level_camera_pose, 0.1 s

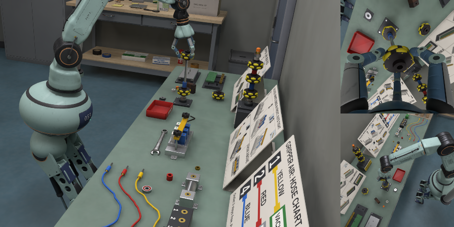R 123 492 1781, 23 97 -1, 97 -23 -8, 62, tips 0 -39 146, 34 19 146, -34 19 146. Base. Camera 755, 3 42 91, 100 -8 0
R531623695523597499597477492062t500500500i500500500m500500500 B500500500

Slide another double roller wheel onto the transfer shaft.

R531629695533594498594467492048t500521494i473486491m525486490
